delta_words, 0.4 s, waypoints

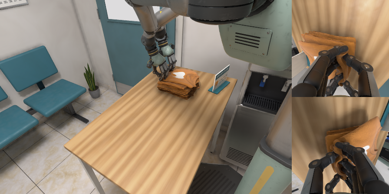R 112 521 956, 25 94 -25, 77 -35 -53, 3, tips 0 -12 143, 23 -4 144, 0 9 148, -23 -7 143. L 60 525 871, 32 94 -15, -77 34 54, 3, tips 0 13 142, 23 10 142, 0 -7 149, -23 2 145. Base. Camera 618, -5 61 79, 100 8 0

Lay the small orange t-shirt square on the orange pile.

R left 4 down 6 away 2 tipleft 1 close 3t500519490i500494497m500482492r500495496 L left 3 down 7 away 1 tipaway 0 close 3t500482491i500501499m500520490r500508496 B500500500
